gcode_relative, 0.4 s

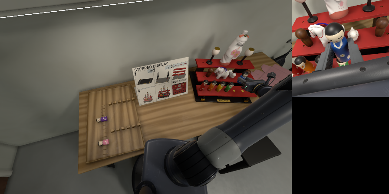R 599 -420 240, 91 13 -39, 17 -98 7, 31. Base. Head 6 57. Camera 11 159 825, 54 6 -84, 10 -99 0

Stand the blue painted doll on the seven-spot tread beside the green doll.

G91 G1 X16.1 Y-46.6 Z-68.3 A4.8 B-6.1 C-4.7 S0.0
